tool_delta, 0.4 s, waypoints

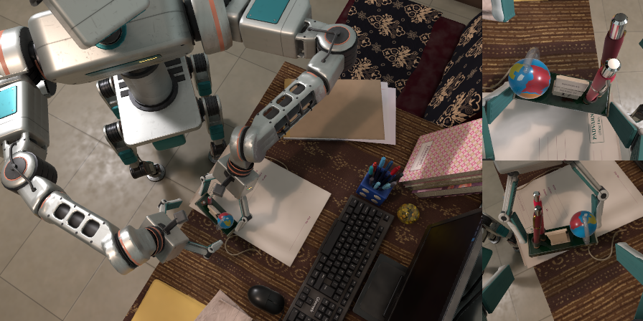R -192 1039 256, 41 82 40, 70 0 -71, 144. L -144 1093 305, -36 86 -35, -70 0 71, 132. Camera 1169, -7 92 38, 100 8 0

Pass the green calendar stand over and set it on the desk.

R500500568500500500501 L500500500500500500487
